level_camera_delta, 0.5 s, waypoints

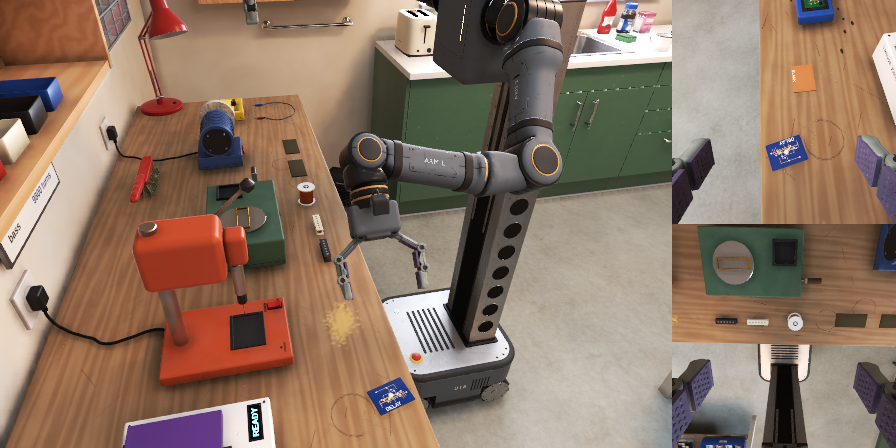R -182 212 1046, 0 100 0, -20 0 98, 106. L 79 508 514, 16 70 -70, -99 6 -16, 106. Camera 719, 0 59 81, 100 0 0

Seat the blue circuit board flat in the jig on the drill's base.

R500500500500500500500 L508644483476466500500
